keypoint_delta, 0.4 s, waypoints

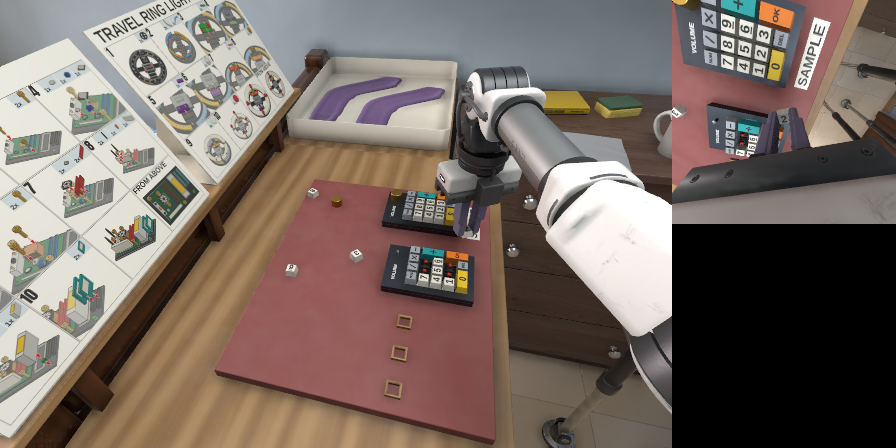R 191 442 474, 0 100 -1, 98 0 20, 15. Camera 1387, -4 67 74, 100 6 0

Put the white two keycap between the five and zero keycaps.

R467500440525501488477501509
